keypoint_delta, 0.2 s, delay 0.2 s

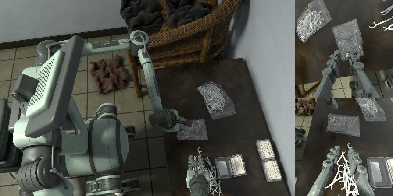R 122 1121 273, 6 69 72, 100 0 -7, 23. L 73 1089 426, 39 89 23, -1 25 -97, 20. Camera 1644, -7 89 46, 100 8 0

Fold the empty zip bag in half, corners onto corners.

R496466502493514486502514485 L490469600505495447506513449
